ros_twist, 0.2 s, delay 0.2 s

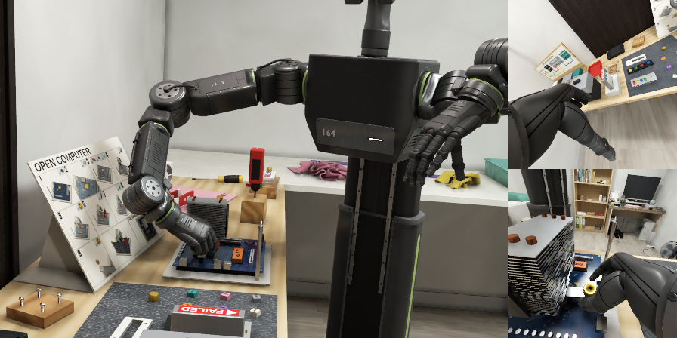R 344 -254 62, -55 -15 -82, -27 96 0, 20, tips 13 17 104, 13 62 105, 5 36 62, -9 33 56, -18 33 50. L 494 294 351, 0 0 -100, -87 50 0, 81, tips 13 10 103, 18 -89 104, 3 -90 105, -11 -90 102, -24 -88 86. Base. Camera 1341 517 513, -82 -53 -20, -55 83 6

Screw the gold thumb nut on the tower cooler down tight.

right_twist: {linear: {x: 0.000, y: 0.000, z: 0.000}, angular: {x: 0.00, y: 0.00, z: 0.00}}
right_gripper: {position: 0.013}
right_thumb: {thumb_x: -0.005, thumb_y: 0.007, thumb_z: 0.000}
right_index: {index_x: 0.000, index_y: 0.000, index_z: 0.000}
right_middle: {middle_x: 0.000, middle_y: 0.000, middle_z: 0.000}
right_ring: {ring_x: 0.000, ring_y: 0.000, ring_z: 0.000}
right_little: {little_x: 0.000, little_y: 0.000, little_z: 0.000}
left_twist: {linear: {x: 0.000, y: 0.000, z: 0.000}, angular: {x: 0.00, y: 0.00, z: 0.00}}
left_gripper: {position: 0.081}
left_thumb: {thumb_x: 0.000, thumb_y: 0.000, thumb_z: 0.000}
left_index: {index_x: 0.000, index_y: 0.000, index_z: 0.000}
left_middle: {middle_x: 0.000, middle_y: 0.000, middle_z: 0.000}
left_ring: {ring_x: 0.000, ring_y: 0.000, ring_z: 0.000}
left_little: {little_x: 0.000, little_y: 0.000, little_z: 0.000}
cmd_vel: {linear: {x: 0.000, y: 0.000}, angular: {z: 0.00}}
